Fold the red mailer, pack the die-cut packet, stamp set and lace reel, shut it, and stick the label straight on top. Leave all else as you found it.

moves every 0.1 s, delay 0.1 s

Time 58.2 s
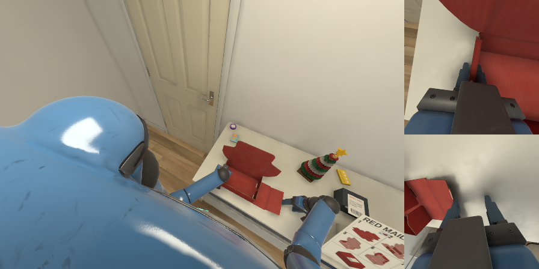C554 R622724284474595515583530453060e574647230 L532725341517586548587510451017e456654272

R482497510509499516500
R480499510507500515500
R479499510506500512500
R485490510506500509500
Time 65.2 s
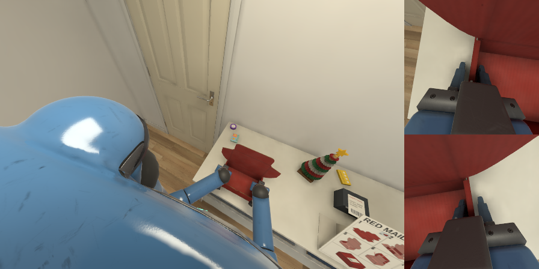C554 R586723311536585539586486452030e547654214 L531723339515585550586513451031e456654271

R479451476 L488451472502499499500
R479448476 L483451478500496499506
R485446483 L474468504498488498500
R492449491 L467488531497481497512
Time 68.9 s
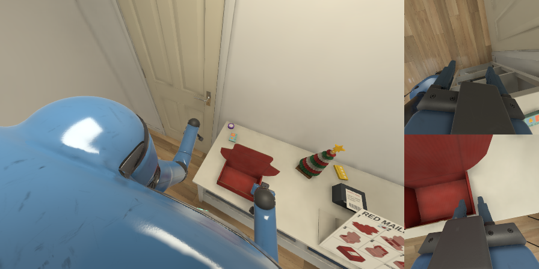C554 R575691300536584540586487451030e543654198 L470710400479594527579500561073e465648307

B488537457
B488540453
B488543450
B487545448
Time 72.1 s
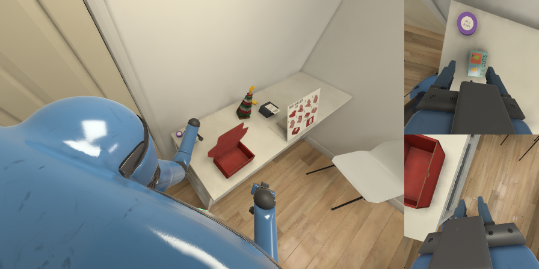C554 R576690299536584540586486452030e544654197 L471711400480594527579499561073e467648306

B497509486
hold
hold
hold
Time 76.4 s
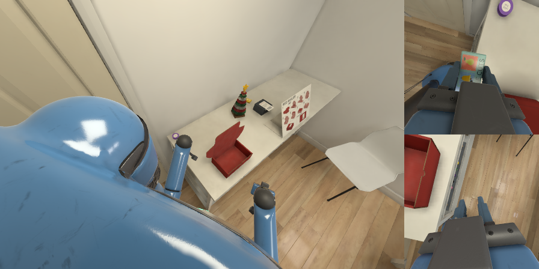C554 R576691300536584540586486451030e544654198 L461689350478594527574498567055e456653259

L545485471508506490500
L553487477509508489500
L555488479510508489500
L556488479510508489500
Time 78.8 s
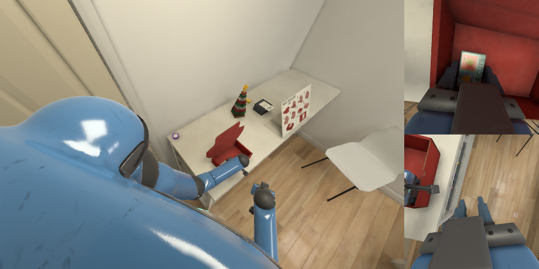C554 R576691300536584540586486451030e544654198 L538725346479594527579500562063e485649289

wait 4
L499499499
hold
hold
hold
L500474500
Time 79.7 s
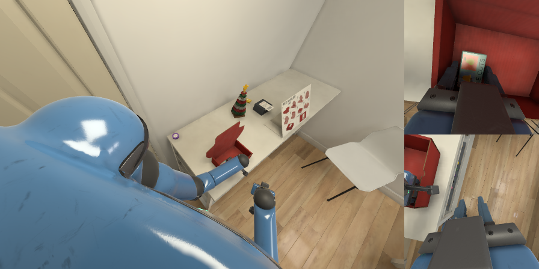C554 R576691300536584540586486451030e544654198 L538725346479594527579500562063e485649289

L500449499
L495441497
L487445494501500500504
L470459490
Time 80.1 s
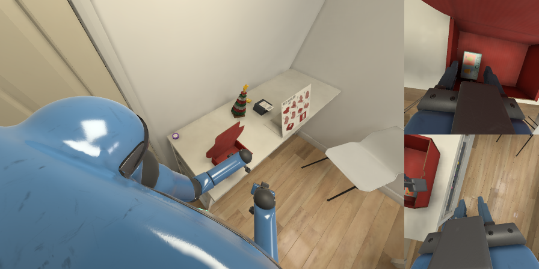C554 R576691300536584540586486451030e544654198 L537705345480594527579499561063e480651286

L454473486501501500500
L445482484501502500500
L443485484501502500500
L442487484501502500500
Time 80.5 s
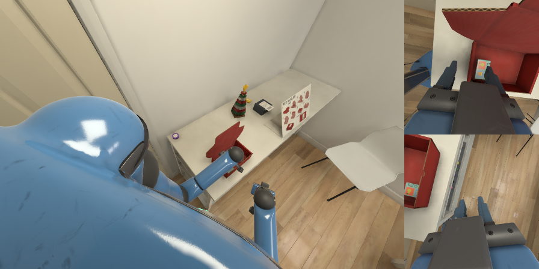C554 R576691299536584540586486452030e544654198 L520694340481594529580498560067e466654278

L443487484502502500500
L444486484502502500500
L445486488
L450484505502502501500
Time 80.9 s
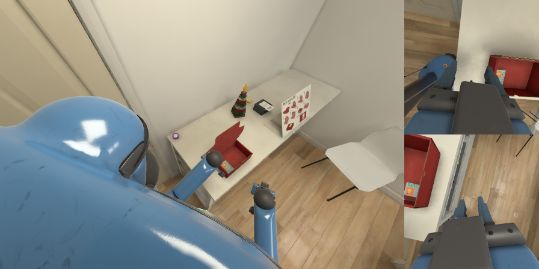C554 R576691300536584540586486452030e544654198 L495688333483594531582495557067e448653262

L458482525502503501503
L470483542502503501500
L480484554502503502500
L485484558502503502500
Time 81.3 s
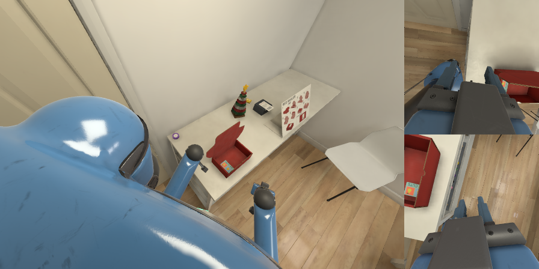C554 R576690300536584540586486451030e545654198 L477681342485593534584494554070e450652256

L485484559503503502500
L484484558503503501500
L484484557502503501505
L483486557502503501500
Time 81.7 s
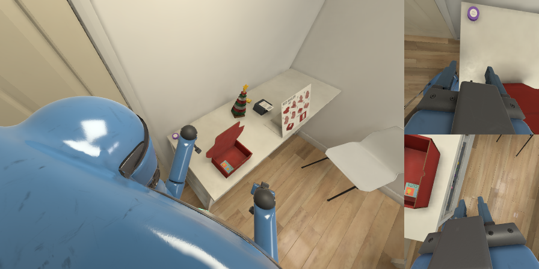C554 R576691299536584540586486452030e544654197 L470674366485591538587494550070e460654274

L482493556502503501500
L479511548500502501500
L476530539498501501500
L473541532497501501500
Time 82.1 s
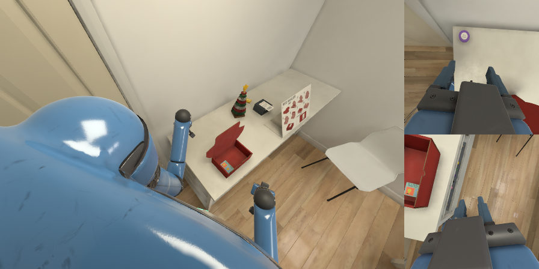C554 R576691299536584540586486451030e544654198 L462673389485591539589495546075e462652294

L473545528497501500500
L474546526497501500500
L474547526497501500500
L474547526497501500500
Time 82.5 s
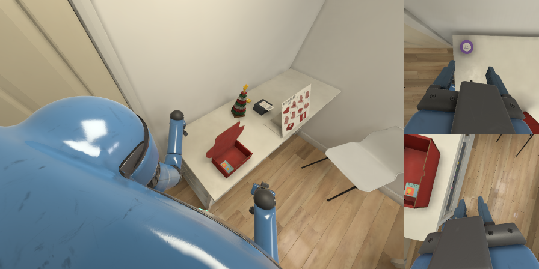C554 R576691300536584540586486452030e544654198 L451692402485593534589498545075e459649303

L476544524497501501500
L485527514
L495508504500500500500
L500500500
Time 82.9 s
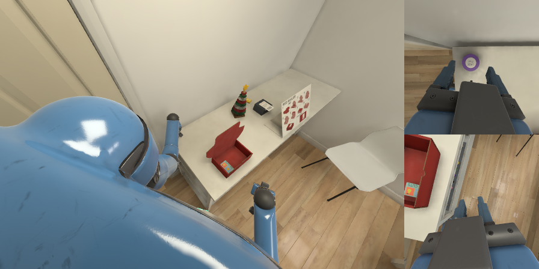C554 R576691299536584540586486452030e544654197 L441710411485594530590500544075e456644314

hold
L500503500
L499521504
L497538506
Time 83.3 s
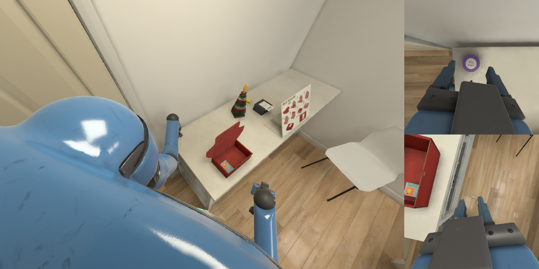C554 R576691300536584540586486451030e544654198 L441710412485594531590500544075e456644315

L497538504
L499526501
L500512500
L501503499
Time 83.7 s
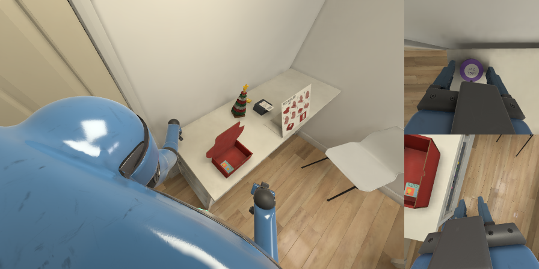C554 R576691299536584540586486452030e544654197 L440726413485594530590500544075e455640321

hold
L500499499500500500496
hold
hold
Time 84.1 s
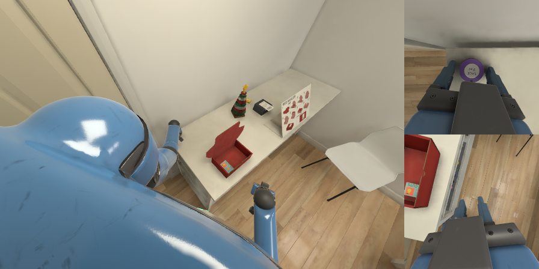C554 R576691300536584540586486451030e544654198 L440726413485594531590500544075e455640322

hold
L500500500500500500496
hold
L501499500500500500496
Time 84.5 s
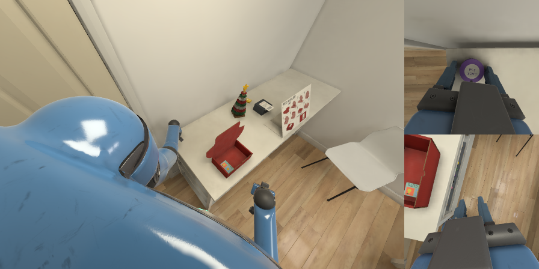C554 R576691299536584540586486451030e544654197 L440726413485594531590500544067e455640321

hold
L500499500500500500496
hold
L500500500500500500496
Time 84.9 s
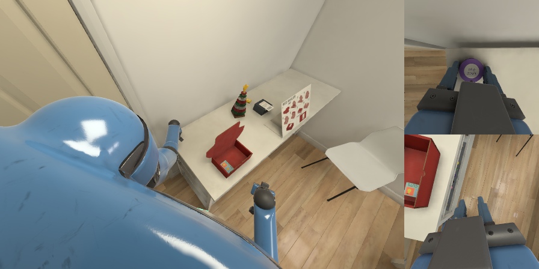C554 R576691300536584540586486451030e544654198 L440726413485594531590500544059e455640322

hold
L500500500500500500496
hold
L500500500500500500496
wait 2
L504478496499500500500
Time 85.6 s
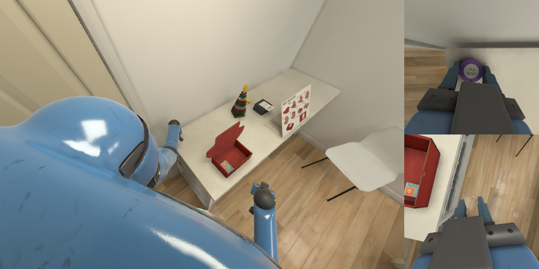C554 R576691300536584540586486451030e544654198 L440726413485594531590500544055e455640322

L511458490497499500500
L525463477494498501500
L537478465492498502500
L540484458491498502500
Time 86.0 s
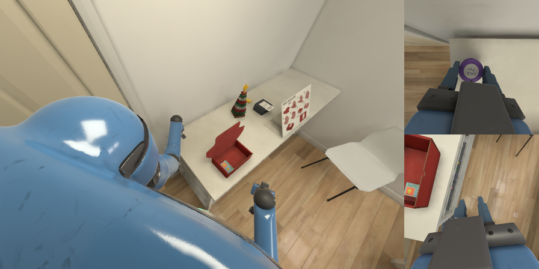C554 R576691299536584540586486451030e545654198 L448713406484596525589503546055e458644314

L536483456490497502500
L532481454491496502500
L528478452491496503500
L524475451492496503500
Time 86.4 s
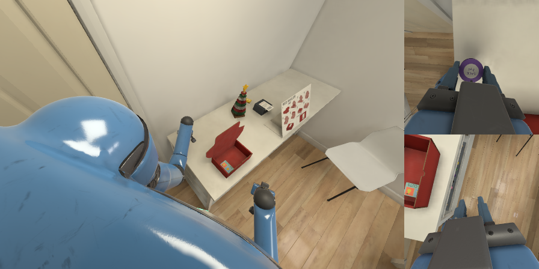C554 R576691299536584540586486451030e544654197 L465703384479597510586514549055e464650299

L522471453494496502500
L524464464502498500500
L526457477510500498500
L525452485515501495500
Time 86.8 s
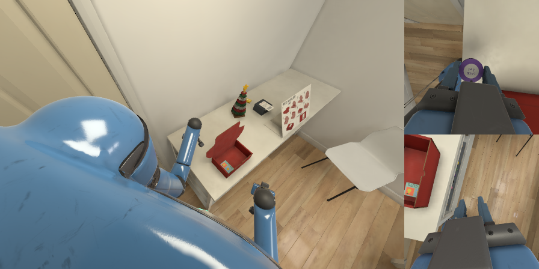C554 R576691300536584540586486451030e544654198 L474690370478597510585514552055e464652291

L523448490518502493500
L520445492518504492500
L516444493518505492500
L514443492518505492500
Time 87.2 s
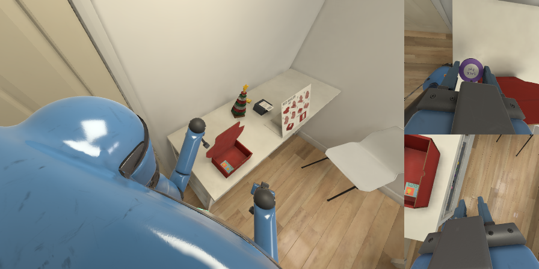C554 R576691300536584540586486451030e544654198 L483667365489593536587491548055e463654282

L515447489516505493500
L524474478509505496500
L535504467501505498500
L540518461495505496500
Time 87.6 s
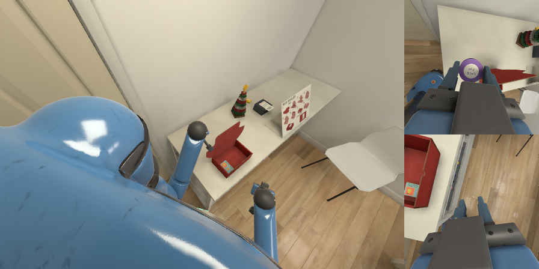C554 R576691300536584540586486451030e544654198 L495653356500585552589476538055e461654274

L540520459492505493500
L543519465490504490500
L546518476488502489500
L542528492487499495500
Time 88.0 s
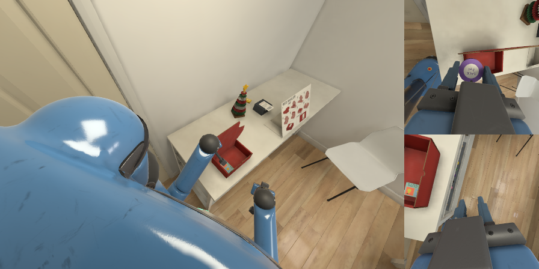C554 R576691300536584540586486451030e544654198 L511660342512590542588471537055e458654272

L535540507486496502500
L529546516487492508500
L525546521490490512500
L524543526494490513500
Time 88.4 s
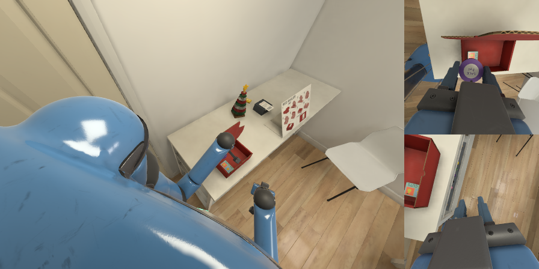C554 R576691299536584540586486451030e544654198 L525677345503597524586485549055e467654280

L524538531498491512500
L525534535503492510500
L525533536506494508500
L518540529506497505500
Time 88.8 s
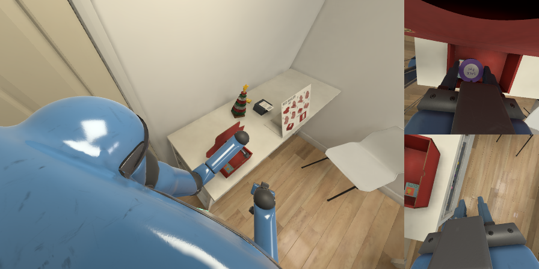C554 R576691300536584540586486451030e544654198 L536694359483596523580500560055e483649293

L510549519504499502500
L502555510
L498553505501500500500
L497539503
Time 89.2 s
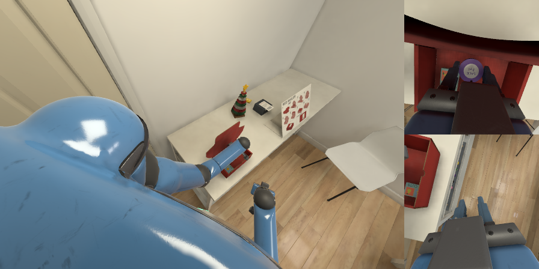C554 R576691299536584540586486451030e544654198 L540716366478594526578501562055e492644300

L499521502501500499510
L500509500500500499508
L500503500
L500500500500500500500
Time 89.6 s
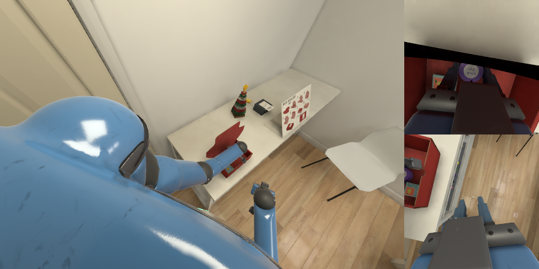C554 R576691299536584540586486451030e544654198 L539725367479594527578500562063e494642303

hold
hold
hold
L500475500
L500449499
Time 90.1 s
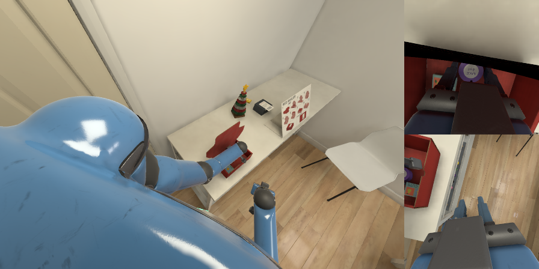C554 R576691300536584540586486451030e544654198 L540725367479594527578500562063e495642303

L498440495
L493444488498500502500
L482460473496500505500
L471475459495501507500
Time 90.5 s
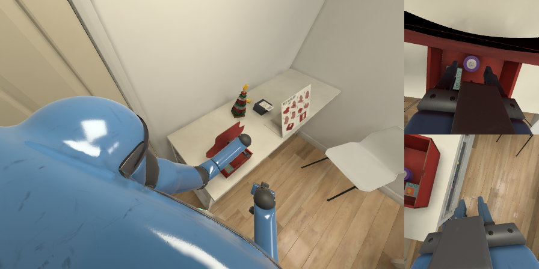C554 R576691300536584540586486451030e544654198 L538702365479594526578501562063e490645298

L468478455498505503500
L469473459503508496500
L467468466506508492500
L463464473508506491500
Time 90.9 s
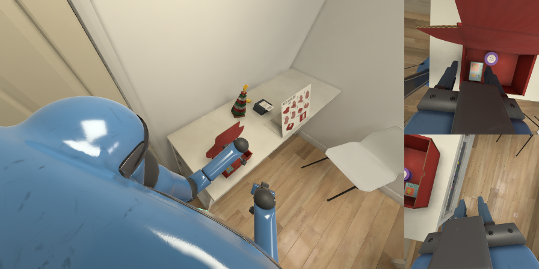C554 R576691299536584540586486452030e544654197 L526690347479594526583503556063e475652285

L460461482509503491500
L458461490508500492500
L455463496508496494500
L452467501507493497505
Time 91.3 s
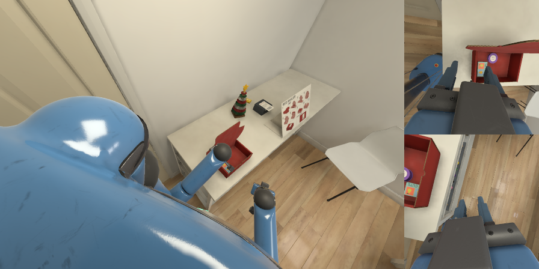C554 R576691300536584540586486451030e544654198 L507672339495591540584482551063e454654268

L446483504504491503500
L440500506501489509500
L437502510500488512500
L437496513500488514500
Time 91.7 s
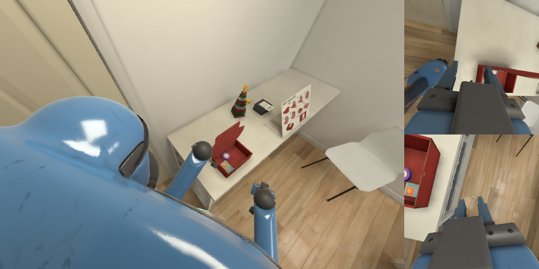C554 R576691300536584540586486451030e544654198 L486666340486589544578483560063e449653261

L438489515501488515500
L440483517502488514500
L441479516502488512500
L442478515502487510500
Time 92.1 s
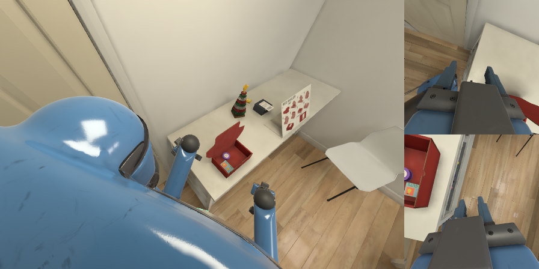C554 R576691300536584540586486451030e544654198 L459662347462583540568496573068e454653260

L441481512502485504500
L441485510503484497500
L441489506506483492500
L441490502507483490500
